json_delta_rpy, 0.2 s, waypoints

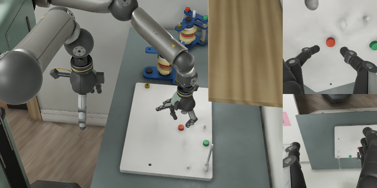R 351 -135 378, 0 0 -100, 0 100 0, 126, tips 0 -75 145, 23 74 147, 0 74 147, -23 74 147. L 649 115 65, -1 -1 -100, 81 -59 -1, 43, tips 0 31 144, 23 -103 129, 0 -29 146, -23 -103 129. Base. Camera 585 -939 1223, -6 72 -70, 100 9 0

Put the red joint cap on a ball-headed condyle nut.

{"right": {"position": {"x": 0.2, "y": -0.9, "z": -0.1}, "rotation": {"roll": 0.0, "pitch": -0.1, "yaw": 0.0}}, "left": {"position": {"x": 0.6, "y": -1.0, "z": -13.0}, "rotation": {"roll": -0.1, "pitch": 0.0, "yaw": 0.2}, "grip": 0.35, "thumb": {"thumb_x": 0.0, "thumb_y": 1.0, "thumb_z": -0.1}, "index": {"index_x": 0.0, "index_y": 0.6, "index_z": 0.5}, "middle": {"middle_x": 0.0, "middle_y": -0.8, "middle_z": -0.1}, "ring": {"ring_x": 0.0, "ring_y": 0.0, "ring_z": 0.1}}, "base": {"forward": 0.3, "left": 0.0, "turn_left": 0.0}}
